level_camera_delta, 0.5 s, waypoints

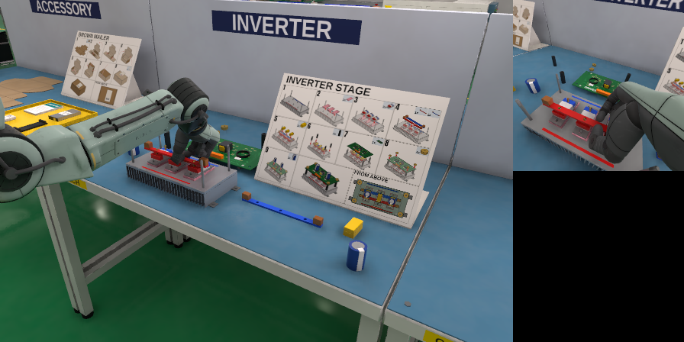R -186 438 898, -40 90 16, 49 6 87, 2, tips 22 40 129, 24 67 132, 8 54 76, -13 52 67. Base. Camera 517, 0 46 89, 100 0 0

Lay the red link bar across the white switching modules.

R500508500500500500498t501510494i501493496m500500501 B500500500
